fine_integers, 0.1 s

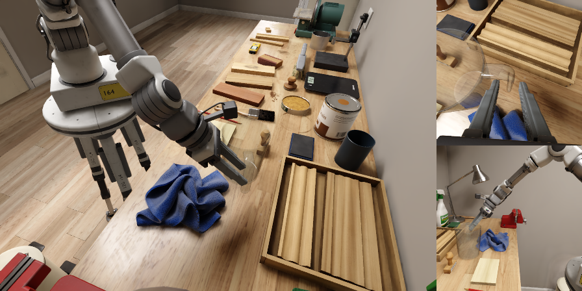R 601 285 107, 25 59 -77, 90 -43 -4, 32. Camera 876 85 508, -64 33 -69, 43 90 3
60111,28454,10690,-22387,-13889,-7714,3173

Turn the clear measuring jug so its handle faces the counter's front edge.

60793,30066,8592,-22430,-13960,-7754,2173
